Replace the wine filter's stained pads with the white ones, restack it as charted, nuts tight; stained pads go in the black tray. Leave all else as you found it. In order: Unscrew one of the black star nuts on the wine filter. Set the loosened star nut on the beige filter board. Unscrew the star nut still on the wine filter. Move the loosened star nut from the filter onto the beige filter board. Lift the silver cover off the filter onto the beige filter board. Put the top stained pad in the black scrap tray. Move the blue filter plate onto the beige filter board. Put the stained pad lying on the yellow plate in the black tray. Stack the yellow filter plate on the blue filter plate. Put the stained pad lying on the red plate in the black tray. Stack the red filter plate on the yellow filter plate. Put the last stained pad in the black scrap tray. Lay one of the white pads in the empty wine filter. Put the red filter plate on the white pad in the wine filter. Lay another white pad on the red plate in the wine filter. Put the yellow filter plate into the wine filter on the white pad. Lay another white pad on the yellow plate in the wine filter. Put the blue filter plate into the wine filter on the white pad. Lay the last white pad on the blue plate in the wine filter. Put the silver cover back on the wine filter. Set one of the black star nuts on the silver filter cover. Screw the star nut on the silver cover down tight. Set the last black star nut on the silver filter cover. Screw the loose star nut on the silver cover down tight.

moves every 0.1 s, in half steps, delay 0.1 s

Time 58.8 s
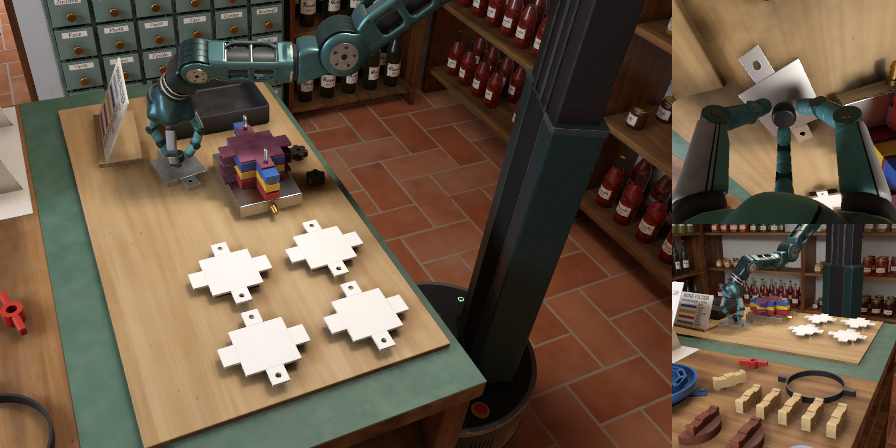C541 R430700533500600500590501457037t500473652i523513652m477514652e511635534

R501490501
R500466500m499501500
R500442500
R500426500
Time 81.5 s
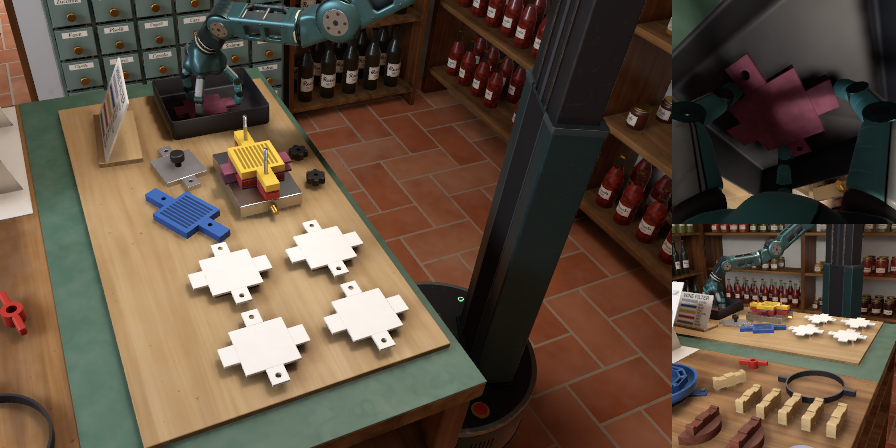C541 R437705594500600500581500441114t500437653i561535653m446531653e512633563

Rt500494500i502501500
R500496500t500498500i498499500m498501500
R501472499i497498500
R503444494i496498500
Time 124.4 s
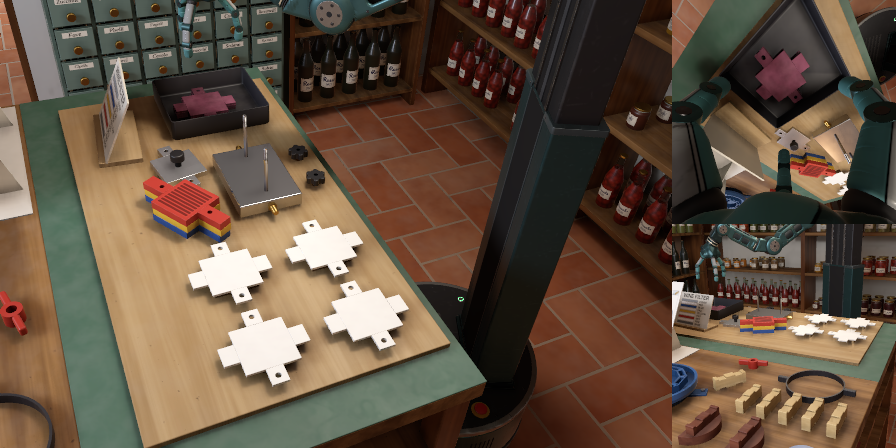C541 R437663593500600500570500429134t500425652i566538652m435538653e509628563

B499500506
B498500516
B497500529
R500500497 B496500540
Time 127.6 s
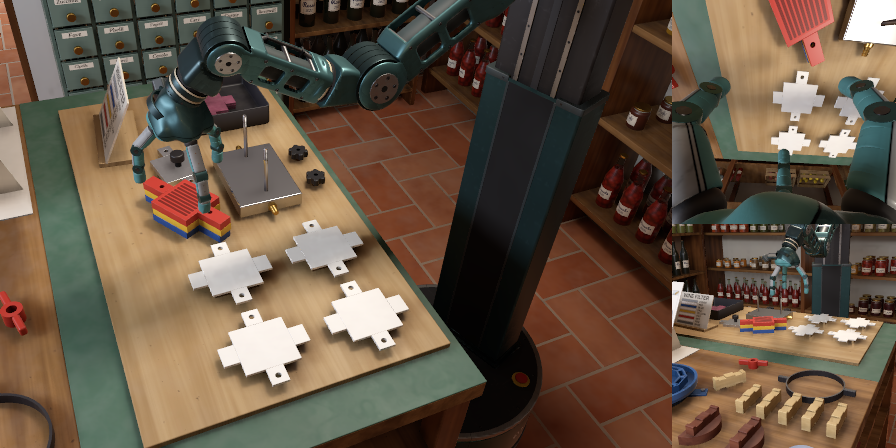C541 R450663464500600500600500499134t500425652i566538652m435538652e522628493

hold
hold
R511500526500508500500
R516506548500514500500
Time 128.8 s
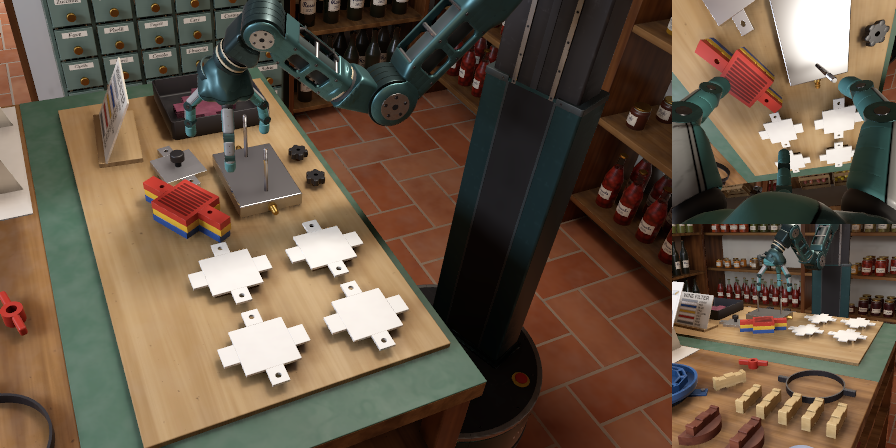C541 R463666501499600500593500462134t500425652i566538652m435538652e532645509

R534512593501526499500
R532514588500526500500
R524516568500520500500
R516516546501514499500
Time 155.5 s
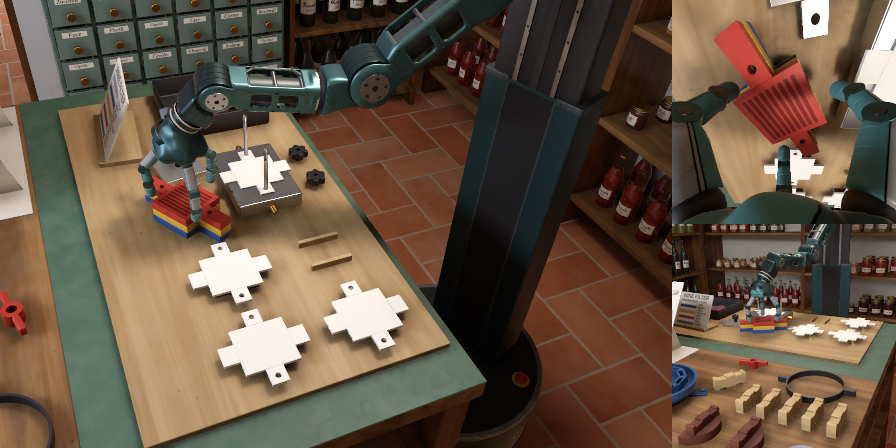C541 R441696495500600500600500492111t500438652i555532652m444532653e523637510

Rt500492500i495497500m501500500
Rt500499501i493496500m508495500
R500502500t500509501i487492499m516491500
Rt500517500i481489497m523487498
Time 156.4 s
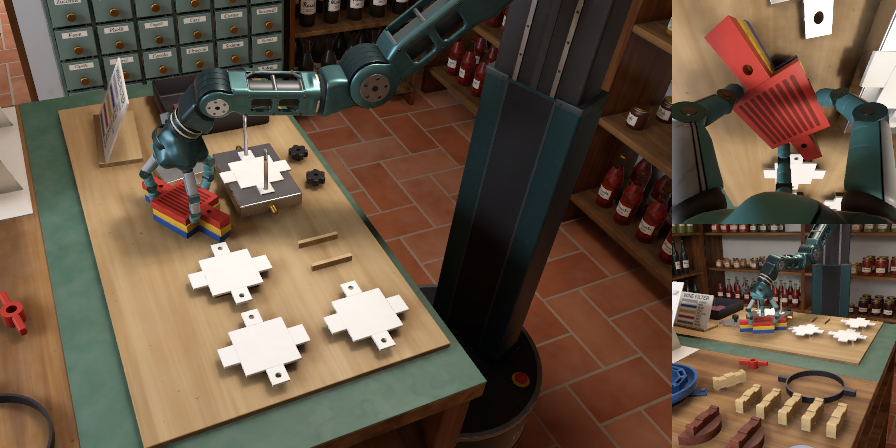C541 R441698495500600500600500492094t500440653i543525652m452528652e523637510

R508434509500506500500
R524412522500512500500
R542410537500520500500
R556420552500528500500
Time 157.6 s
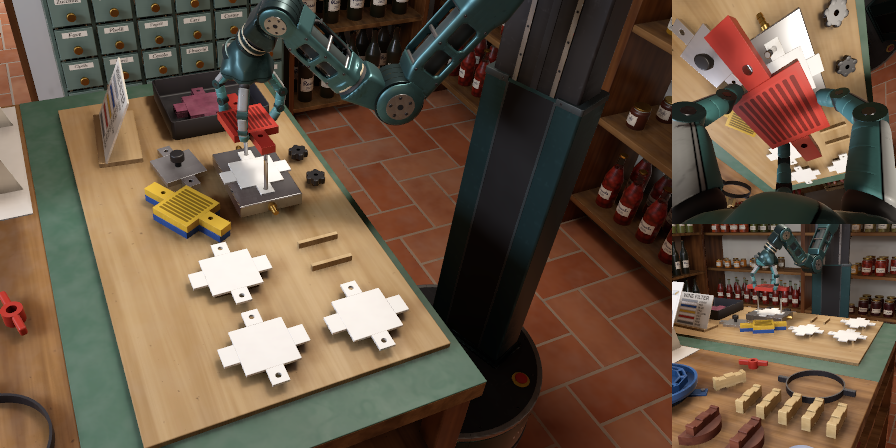C541 R470670522499600500583501445094t500440653i543525652m452528652e538651519

R501502501501502499500
hold
hold
R503504500500502500500
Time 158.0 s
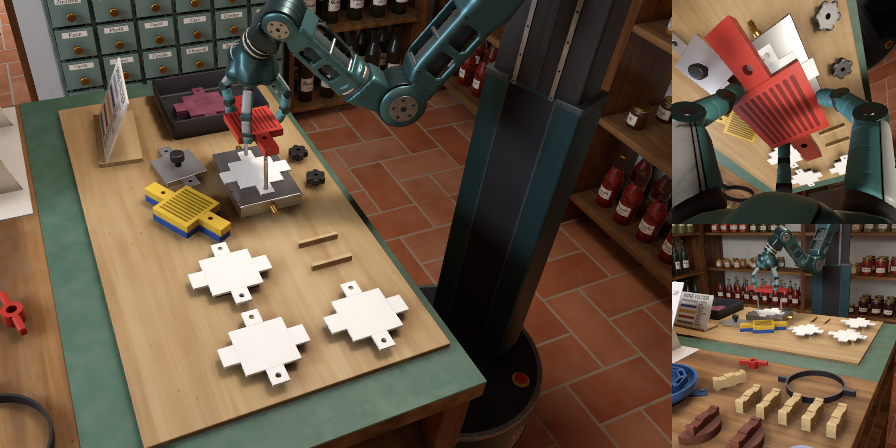C541 R472671523500600500582500442094t500440653i543525652m452528652e539652519

R503508497500504500500
R503514497
R501514499i480488496m525484496
Rm525484496
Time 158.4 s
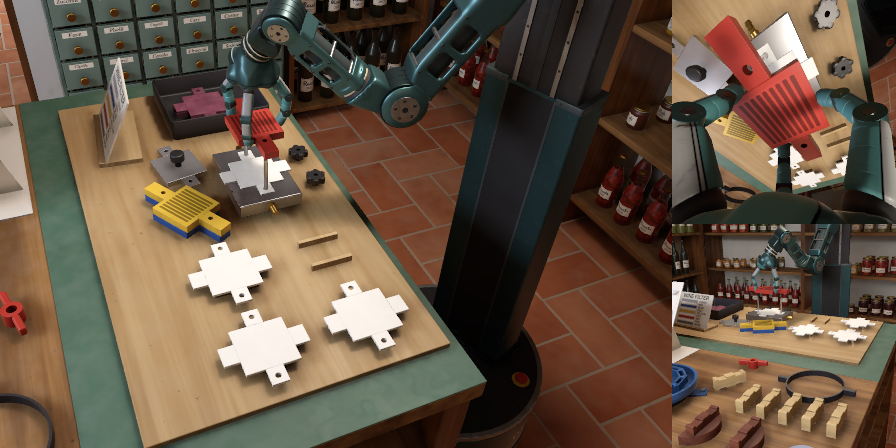C541 R472673523500600500581500441094t500440653i543525652m452528652e540652519

Rm525484496
R500500500m524484496
Rm524484496
R501502499m524484496
R501520499m524484496
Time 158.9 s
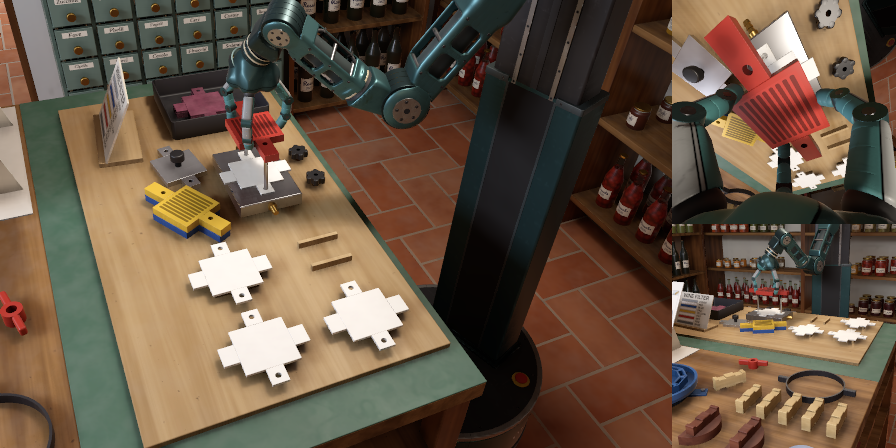C541 R472674523500600500581500441094t500440653i543525652m452528653e541653519

R500540500m524484496
R500556500m524484496
R500562500m524484496
R500564500m524484496
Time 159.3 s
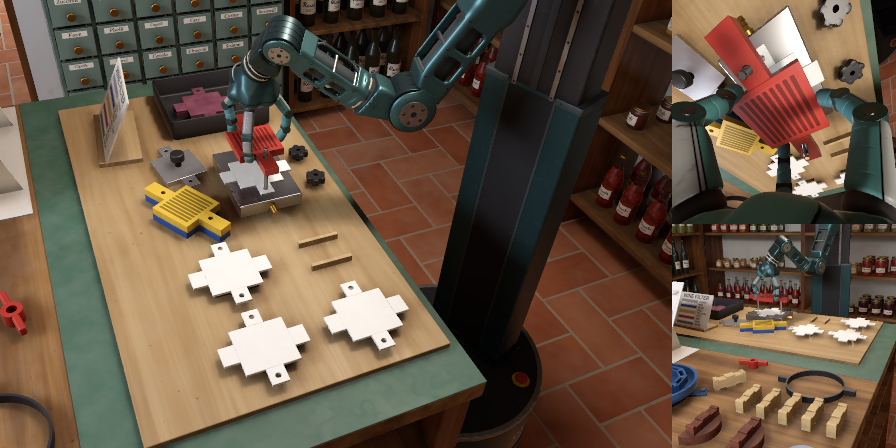C541 R472684523501600500581500441094t500440652i543525652m452528653e544655520

R500562500t500515499i485491497m519488497
R500550500t500505500i495497500m506496500
R500532500t500499500i501500500m499500500
R500516500t500499500i501501500m499501500
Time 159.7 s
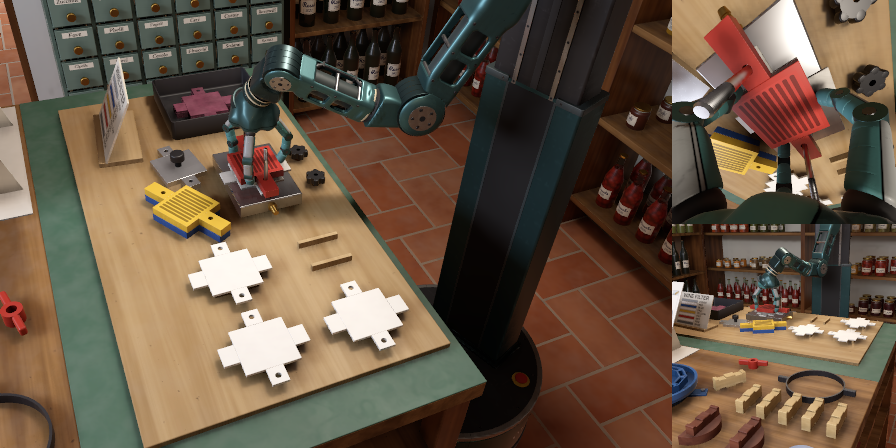C541 R472695523501600501581500441095t500439652i543525652m451528653e548657520

Rt500498500i501501500m499501500
Rt500498500i502501500m499501500
Rt500495500i506503500m496503500
Rt500491500i514508500m490506500
Rt500493500i514508500m491505500
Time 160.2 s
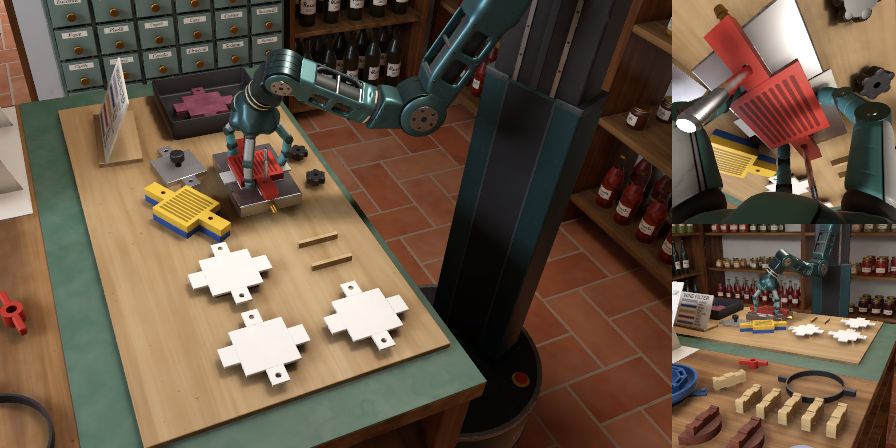C541 R472697523500600500581500441102t500435652i546527652m448530653e549657520

Rt500498500
hold
hold
R501476499
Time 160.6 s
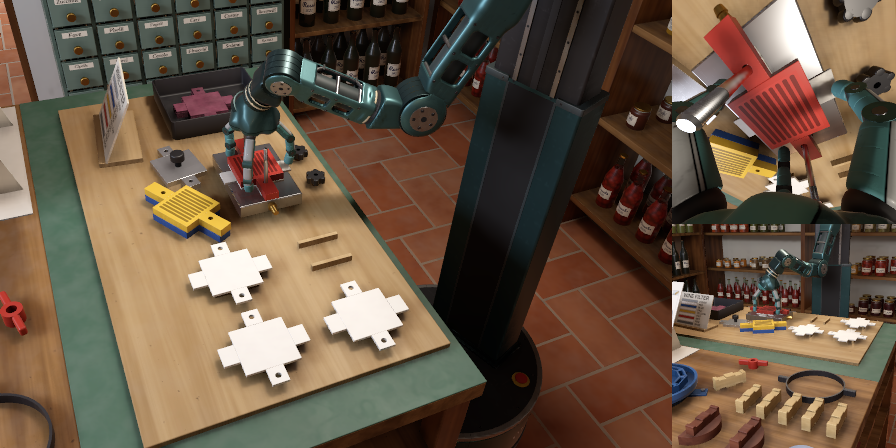C541 R472697523500600500581500441122t500430652i560534653m440535653e549657520

R500456494t500495500i505503500m495503500
R499460470t500494500
R498476443
R496488418i502501500
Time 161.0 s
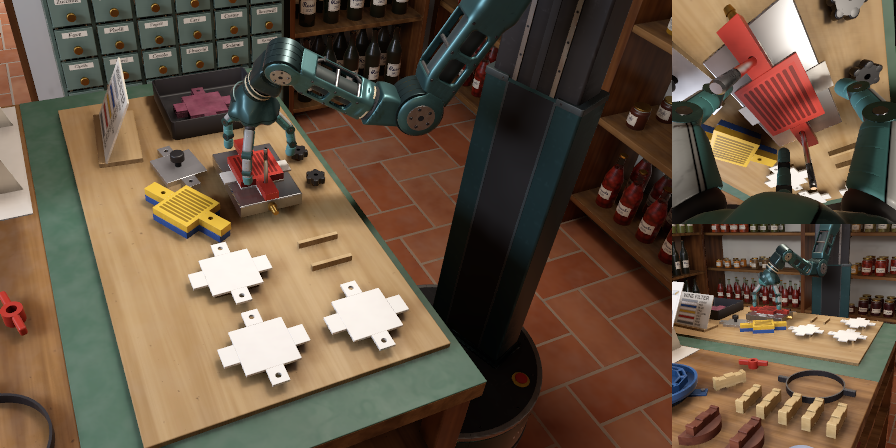C541 R472690520500600500581500441131t500426652i563537653m436537653e547656519

R495496402
R495504397
R496506398
R496508398
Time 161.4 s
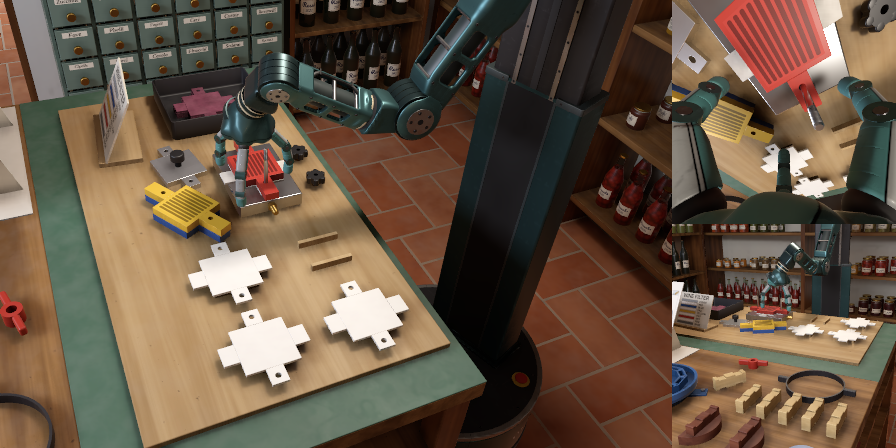C541 R471689501500600501581500441134t500424652i565538653m435537653e544653511

R495510399
R495512399
R495514399
R496516401
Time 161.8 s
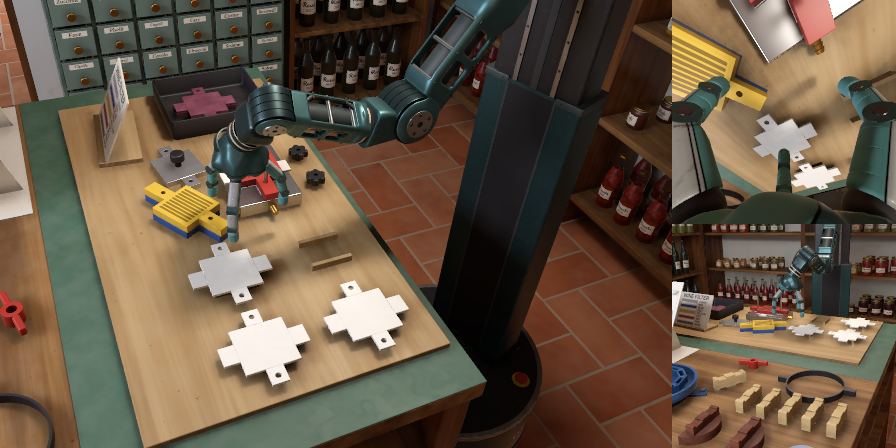C541 R470691479500600501581500441134t500424652i565538653m435537653e540648500

R496516407
R497518425
R498516449
R500510475
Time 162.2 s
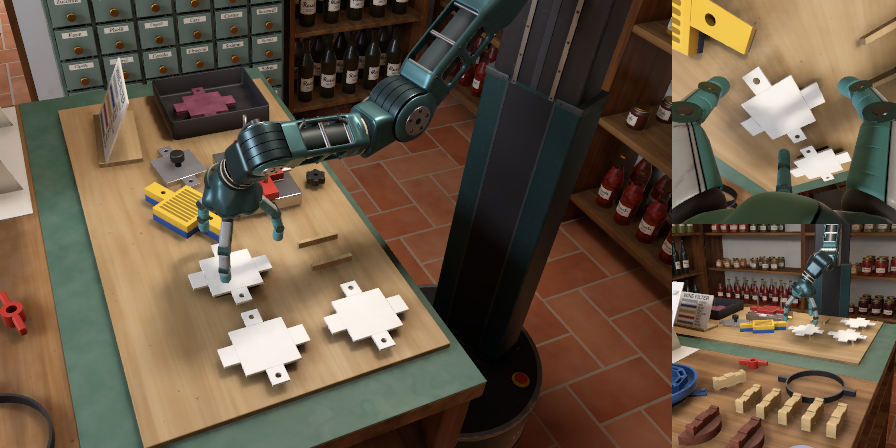C541 R469695459500600501581500441134t500424652i565538653m435537653e536639488

hold
hold
hold
R500518500
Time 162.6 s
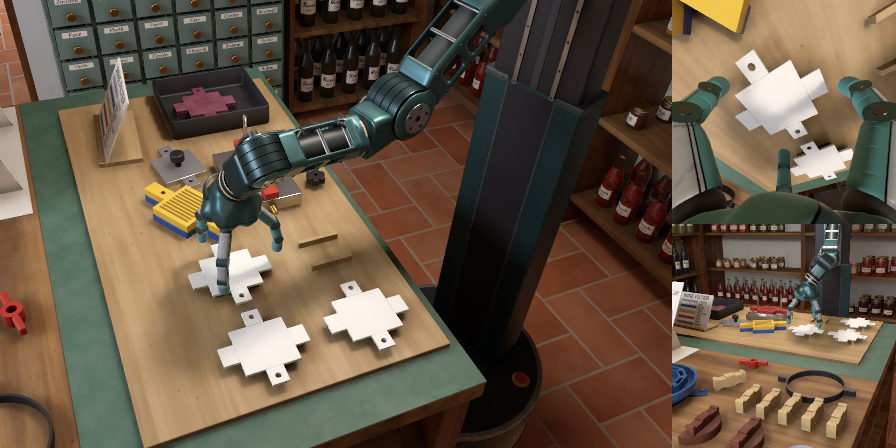C541 R469696456500600500581500441134t500424652i565538653m435537653e535637486

R500536500500498500500
R500540500
R500534500t500505500i498499500m502499500
R500522500t500510500i493496500m507496500
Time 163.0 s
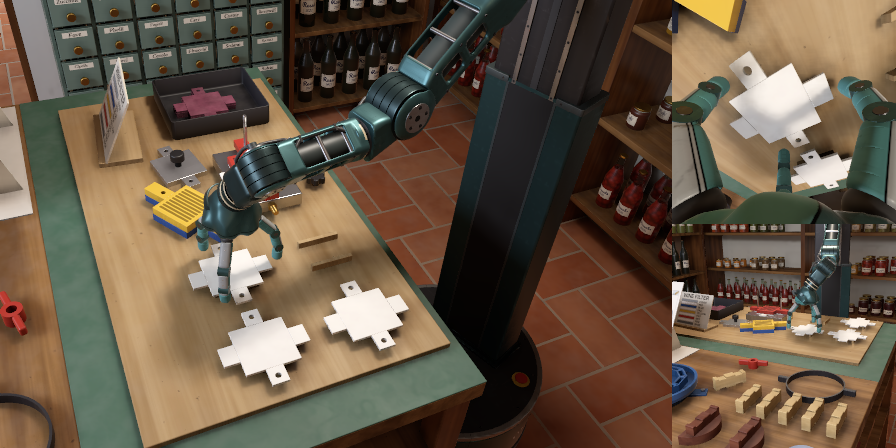C541 R469702456500600501581500442134t500424652i565538653m435537653e535637486

R500510500t500513500i490494500m510494500
Ri490494500m510494500
Rt500505500i490494500m510494500
Rt500494500i497498500m501499500
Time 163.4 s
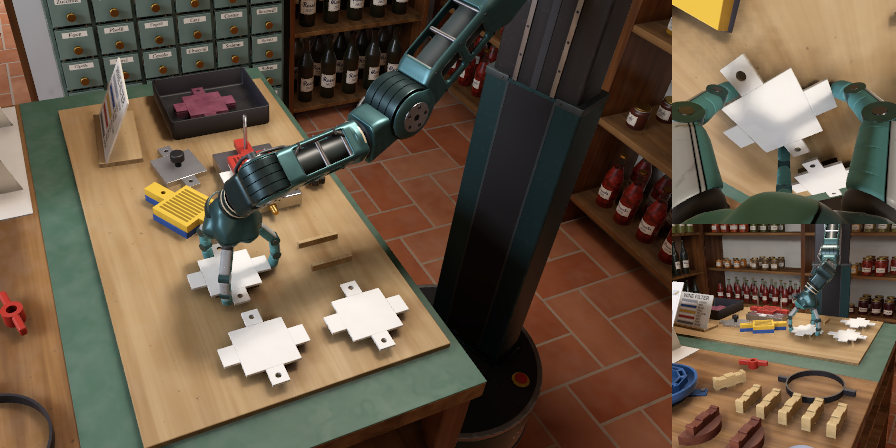C541 R469705456500600500581500442114t500436652i558533652m444533653e534637486

Rt500498501i492495501m505497501
Rt500504501i487492501m511493501
Rt500507501i486492501m513492501
hold
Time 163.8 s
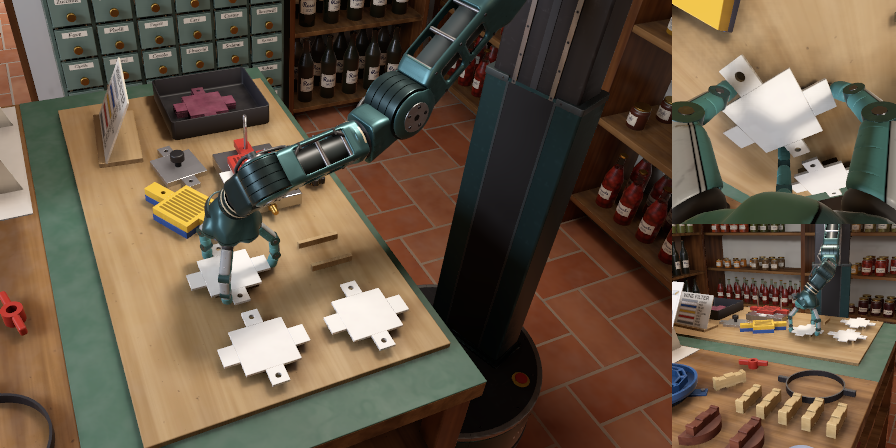C541 R469705456500600500581500442114t500434653i557533652m445532653e535637486

hold
R500482503
R501462510
R501446530
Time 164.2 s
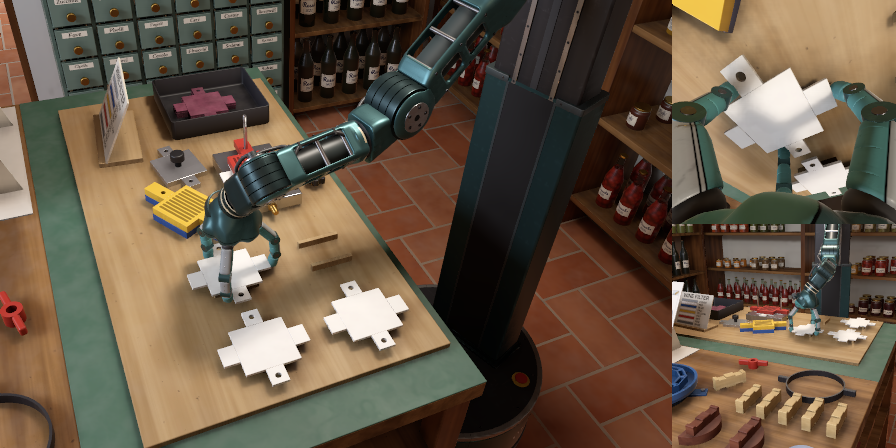C541 R469704456500600500581500442111t500435653i557533652m448530653e535637486

R503438552
R506432572
R507432582
R506434589
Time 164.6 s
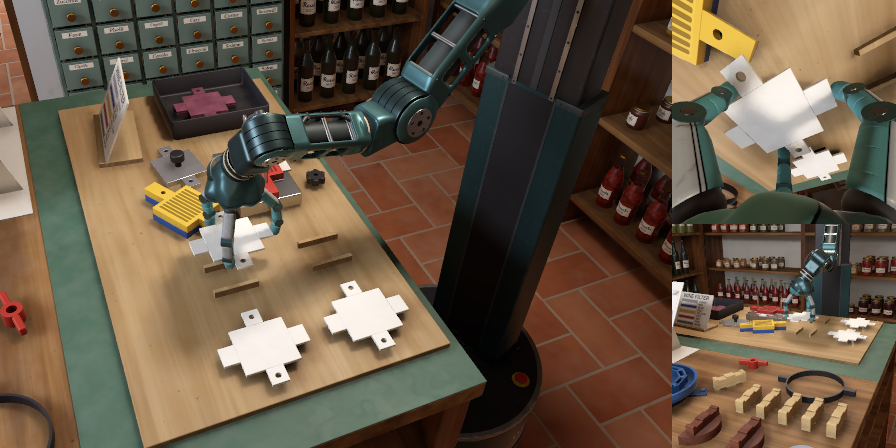C541 R470691466500600500581500442111t500435653i557533652m448530653e538644493

R506436592
R505442595
R505446595
R505450598
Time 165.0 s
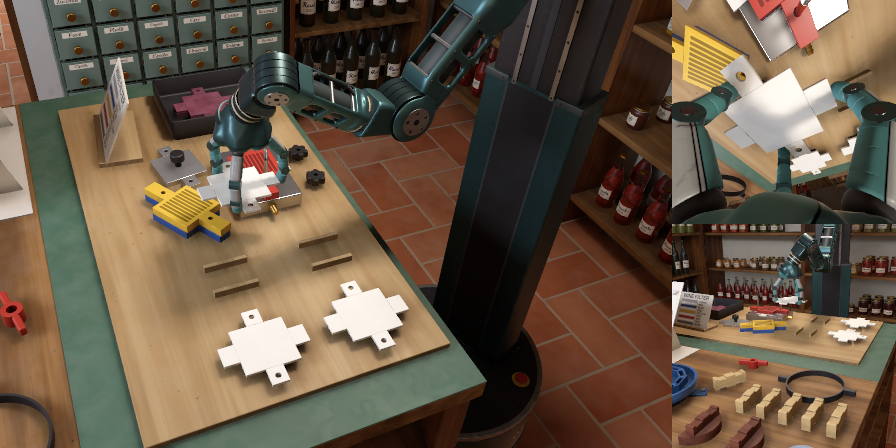C541 R471677486500600500581500442111t500435653i557533652m448530653e539648502

R505456601
R507464605
R508476603500498500500
R507500593
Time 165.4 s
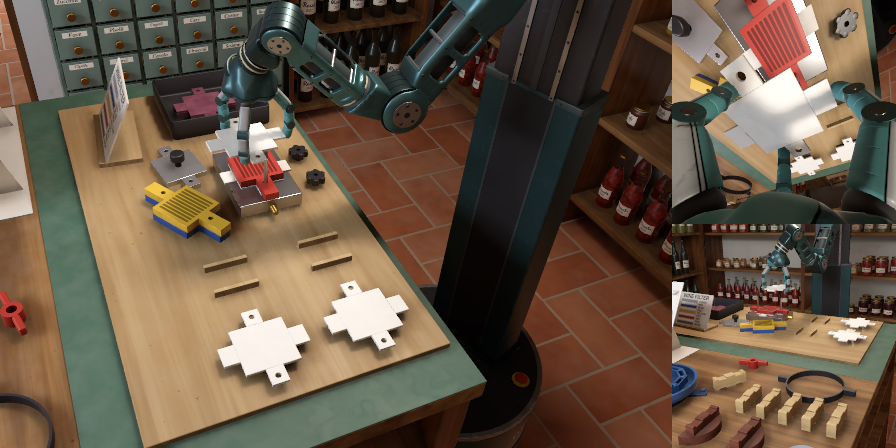C541 R473668508500600500581500442111t500435653i557533652m448530653e538650512

R506524578
R503536547
R502536520
R500524503
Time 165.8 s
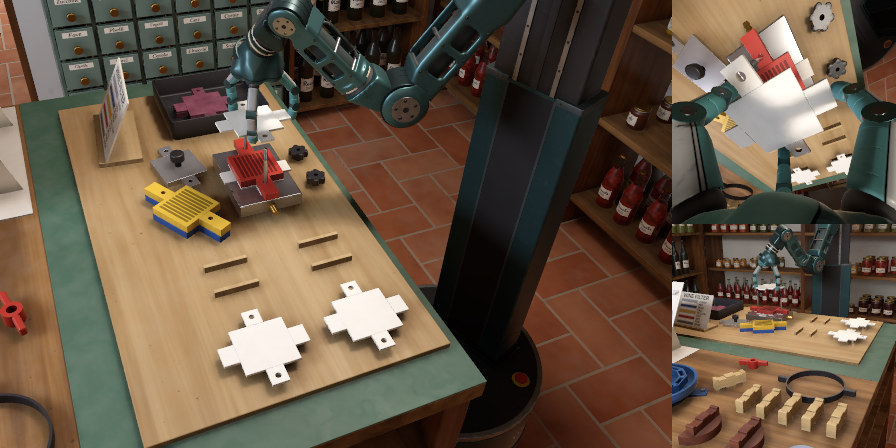C541 R474671524500600500582500442110t500435653i557533652m448530653e541653520

hold
R499500499
hold
hold
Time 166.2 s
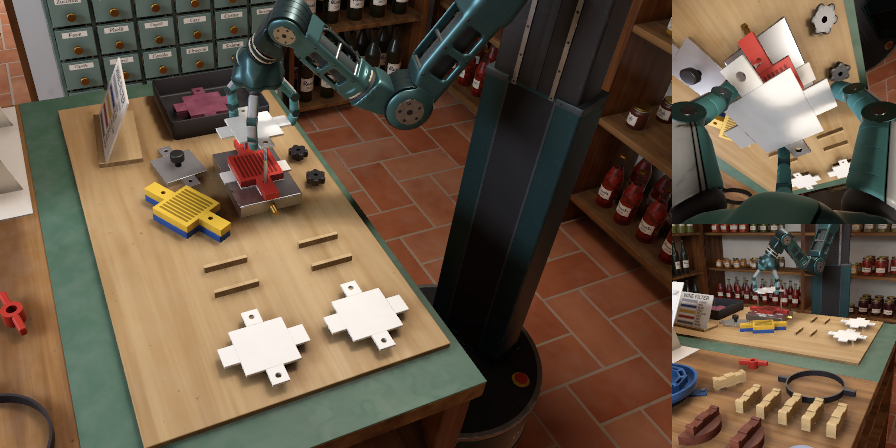C541 R474674525500600500582500442110t500435653i557533652m448530653e542654520

hold
hold
R501498499
hold
hold
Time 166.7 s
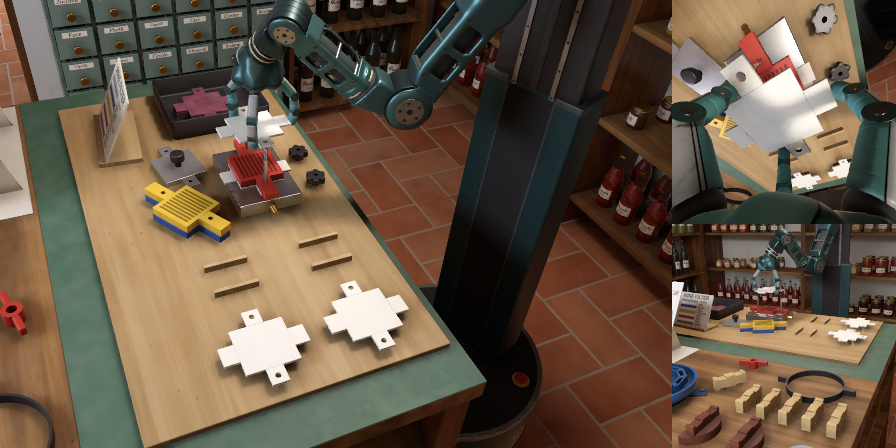C541 R474674524500600500582500442110t500435653i557533652m448530653e542654520

R500500500
hold
R500502500
R500508497500502500500
R501514496501504499500
R501516499
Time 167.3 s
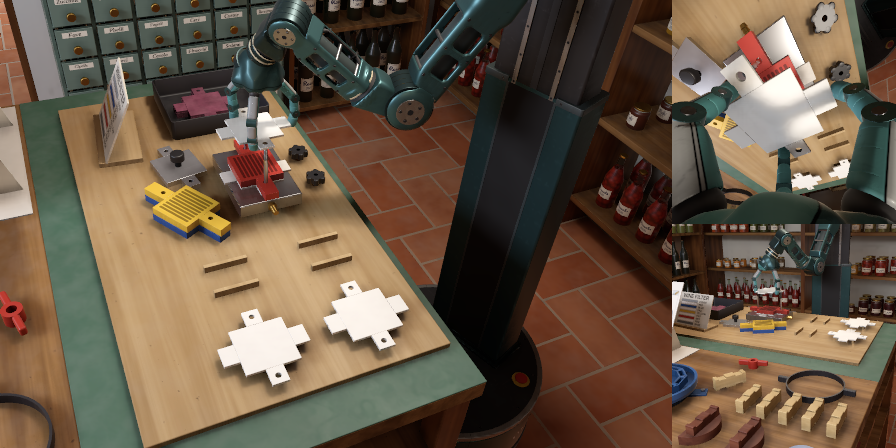C541 R474675524500600500581500441110t500435653i557533652m448530653e543654520

R501512501
hold
R500502500
hold
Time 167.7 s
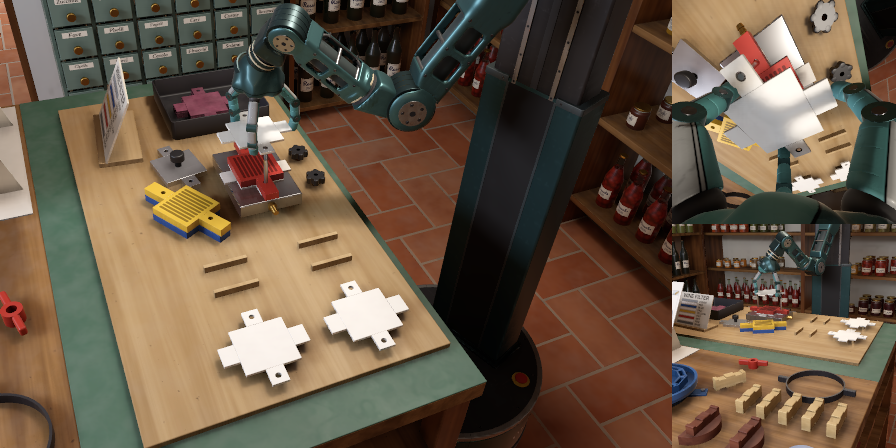C541 R474677524501600501581500441110t500436653i557533652m448530653e544654520

hold
R500524500
R500550500499500501500
R500566500
R500570500m509495500
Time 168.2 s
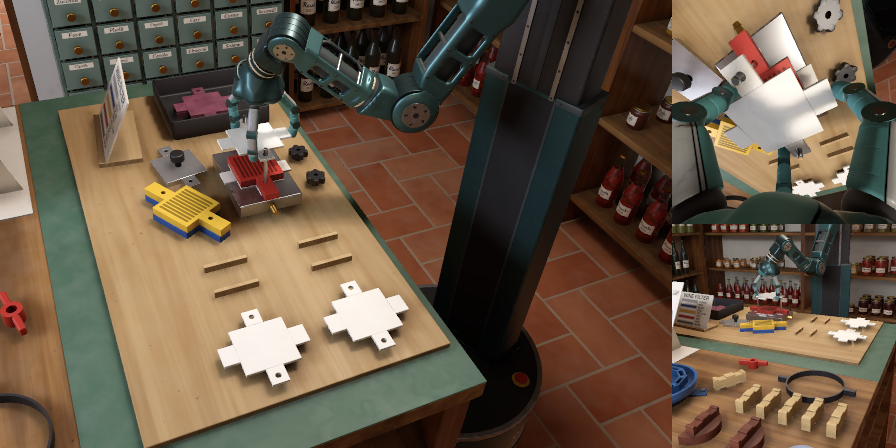C541 R474682524500600500581500441110t500436653i557533652m448530653e546656520

R500558500t500499500i491495501m503498500
R501542499t500493500i501500501m494504500
R500522500t500489499i507504500m487507499
Rt500489499i508505500m487508499
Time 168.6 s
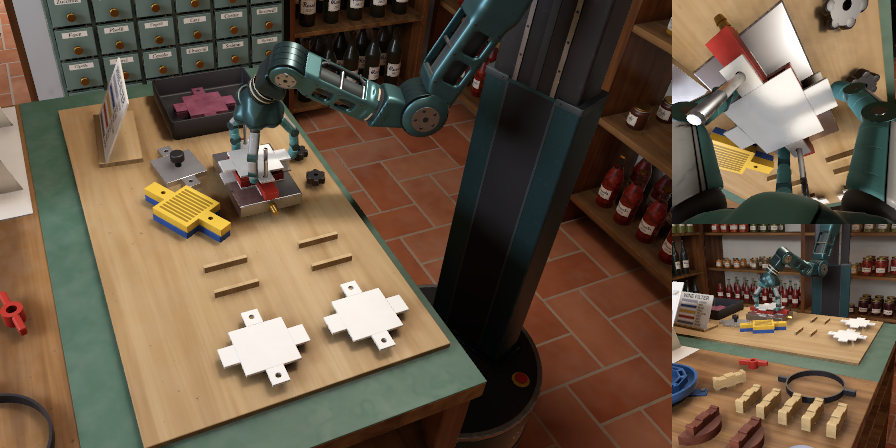C541 R474695524500600500581500441113t500434654i558533653m447531653e550658521

Rt500494499m490506499
Ri503502500m496502500
hold
hold
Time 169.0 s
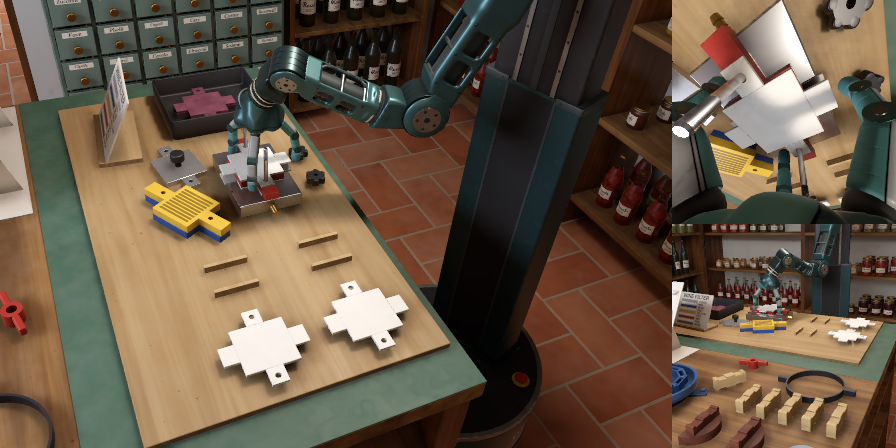C541 R474696524500600500581500441135t500424653i566538653m434538653e551658521

R500476500t500506500i498499500m502499500
R497454497500498500500i496498500m503498500
R479452481500490500500
R458466463500480500500i497498500m503498500
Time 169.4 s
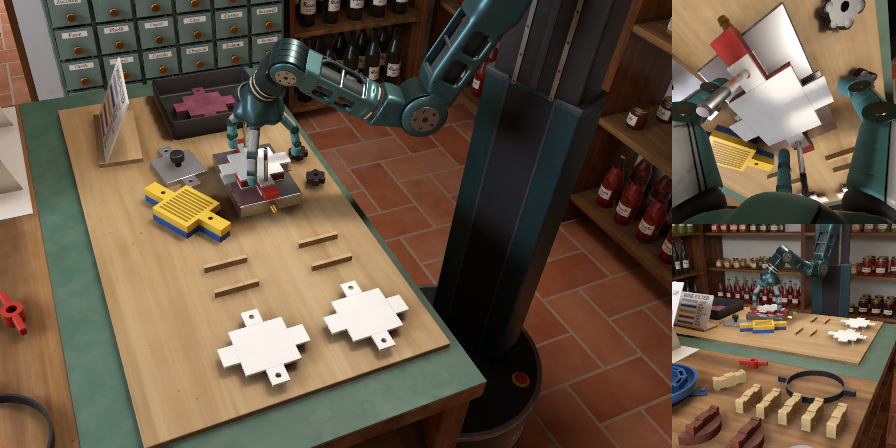C541 R474691524500600500581500441130t500429652i564537653m436537653e549657521

R439480445500472500500i497498500m503498500
R428492437500466500500t500500501i496498501m504498501
R425502434500464500500t500499500i499500500m501500500
R425508434500464500500t500501500i497498500m502499500
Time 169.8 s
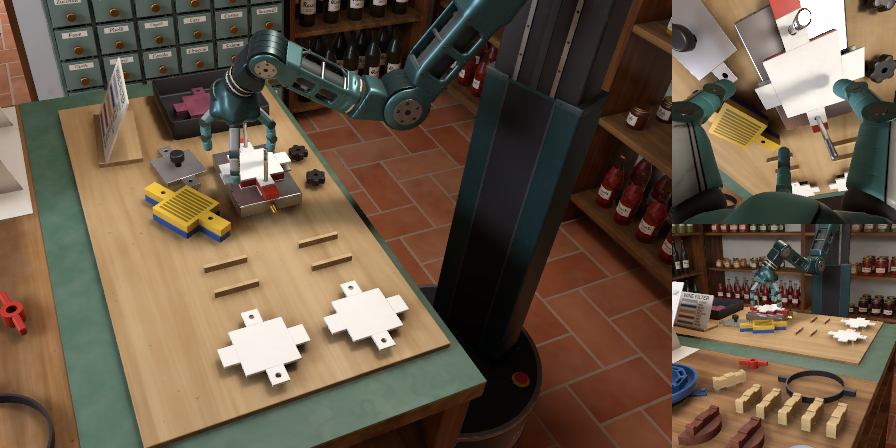C541 R462686514500600500591500458123t500430653i560535653m439535653e539651517

R426514435499464501500t500506501i492496501m507496501
R429518438500466503500t500501500i500500499m500500499
R446526452500474503500i503502499
R462528467499482501500t500497499
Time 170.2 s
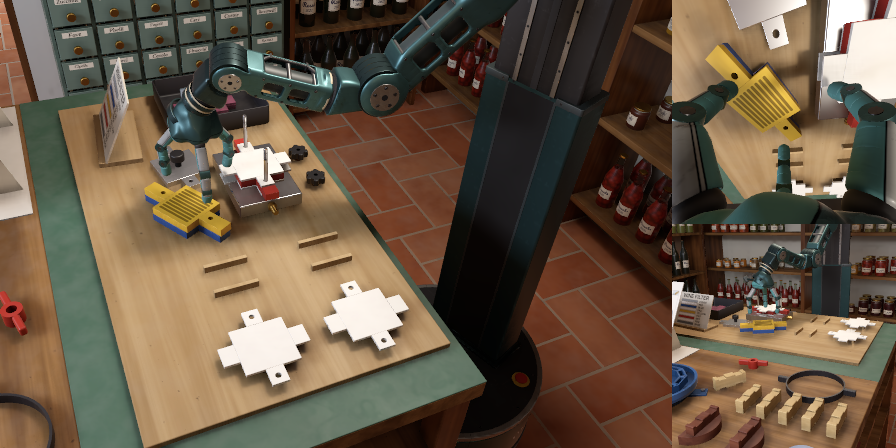C541 R446689500501600501599499483114t500433653i555532653m444533654e527641511

R483520486
hold
hold
R500500500
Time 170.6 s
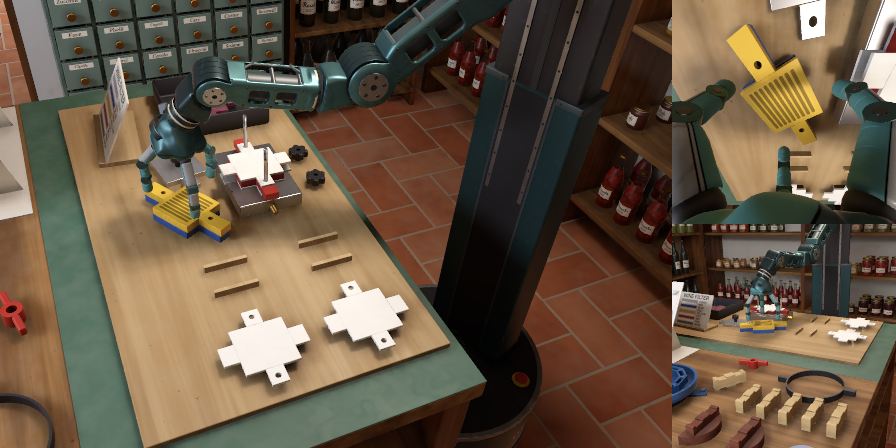C541 R441693495501600500600500491122t500431652i560534652m440534652e523636510

hold
hold
R500520500
R501538501500498500500t500506500i497498500m503498500
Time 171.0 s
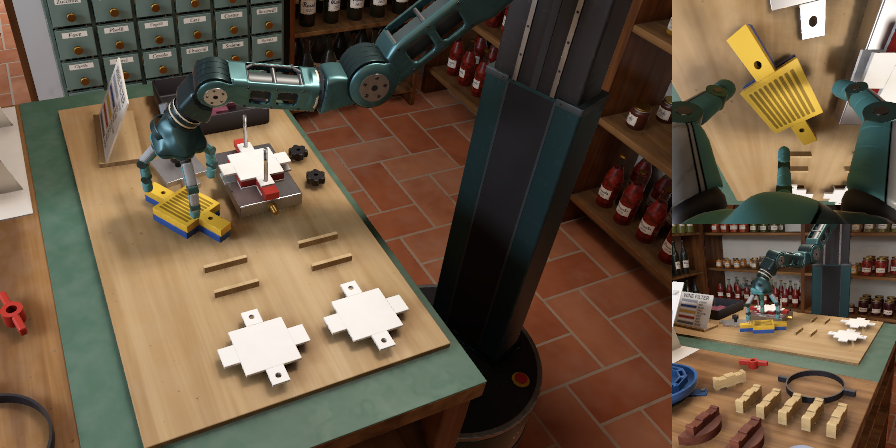C541 R441693495500600500600500491122t500431652i560535652m440534652e523637510

R503542500t500512500i492496500m508496500
R500536500t500514500i489494500m511494500
R499522499t500508500i489494500m511494500
R500508500t500492500i489494500m501500500
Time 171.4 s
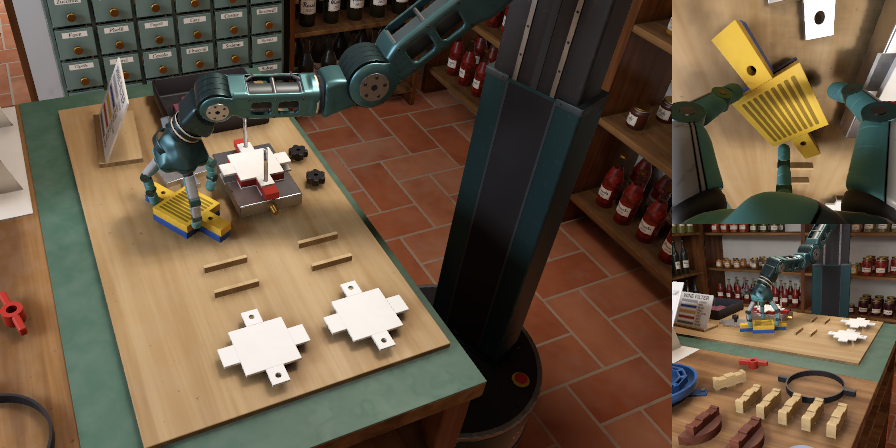C541 R441701495500600500600500492105t500441652i553531652m447531652e522636510

Rt500496501i497498501m506497501
Rt500505501i491495500m514492500
Rt500520499i481489497m526485497
Rt500520498i479488496m524486496
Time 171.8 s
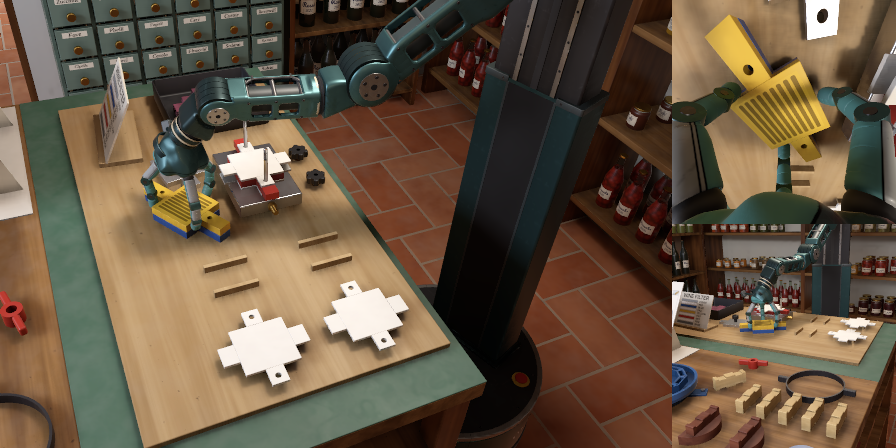C541 R441702495500600500600500492098t500438653i545526653m451528653e522636510

Ri481489496
Rm524486496
R500498500
R500488500e503492500
R500472500e503474500
R500458500e501462499
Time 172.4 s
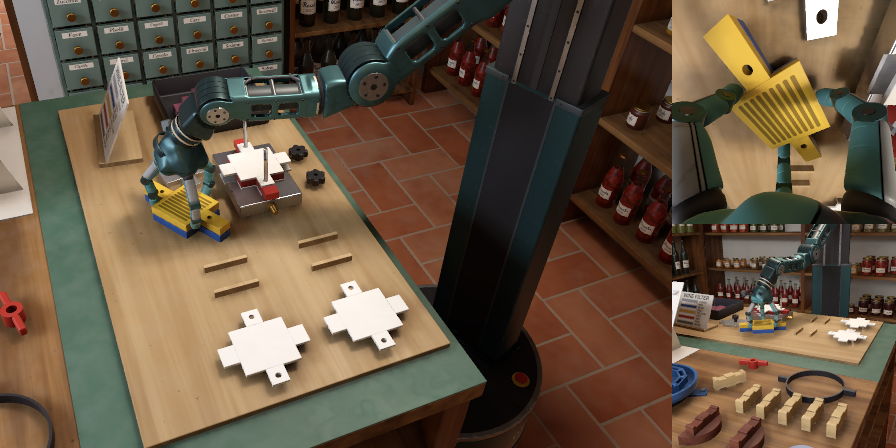C541 R441701495500600500600500492094t500439652i543525653m452528652e523636510

R500454500e501460499
R501464499e500462500
R501480499e500476500
hold
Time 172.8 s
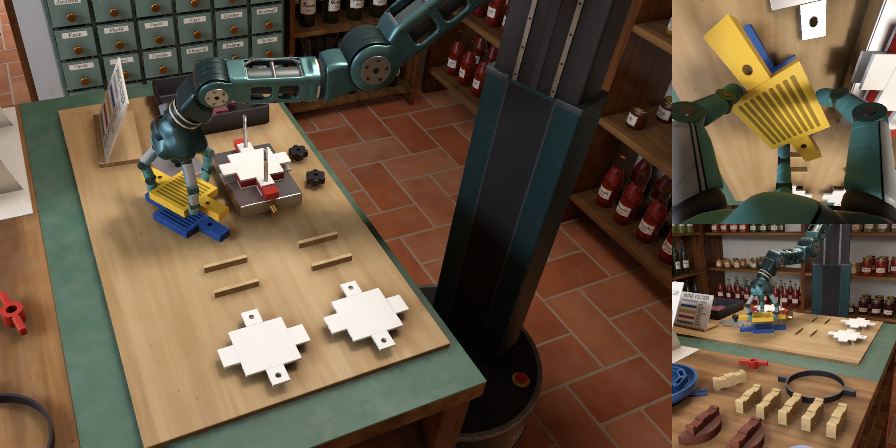C541 R441693495500600500600500492094t500439652i543525653m452528652e523628510

hold
hold
hold
R504476504500502500500
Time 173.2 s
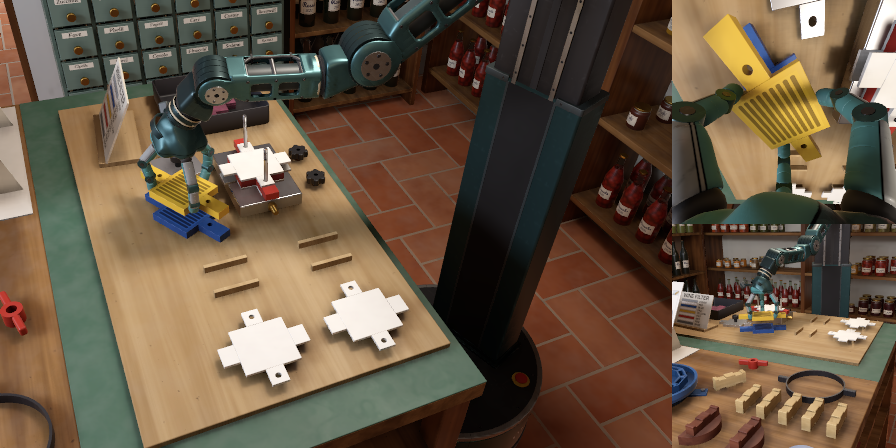C541 R441692495500600500600500492094t500439652i543525653m452528652e523627510

R510452510500506500500
R525436523500514500500
R543428539500520500500
R556430552500526500500
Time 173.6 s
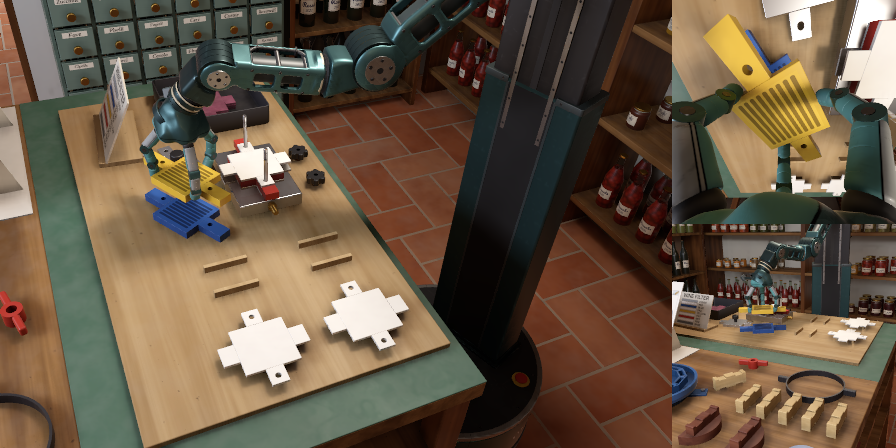C541 R444684498500600500599500487094t500439652i543525653m452528652e526630511

R565438559500532500500
R568452562501534499500
R570462566500536497500
R570476566500536497500m523485496
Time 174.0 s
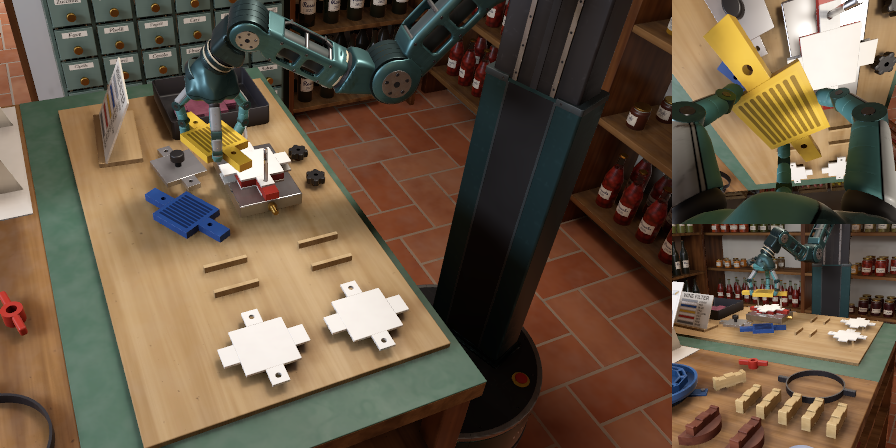C541 R457670510499600500594501466094t500439652i543525653m452528652e534638515

R565492562501534499500
R550512546501524499500i482489496m523485496
R531526526500514497500m523485496
R513520510m523485496
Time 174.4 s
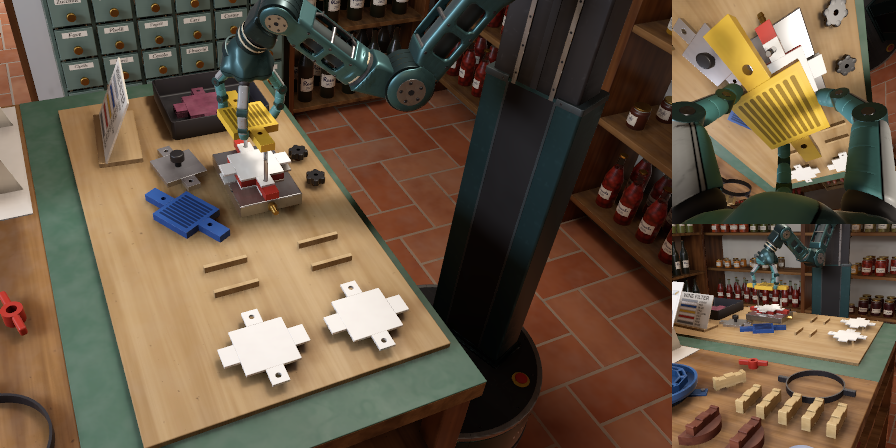C541 R470668522499600500583501445094t500439652i543525653m452528652e542644520

R503508503501502499500i482489496m523485496
Ri482489496m523485496
Ri482489496m523485496
R500500500i482489496m523485496
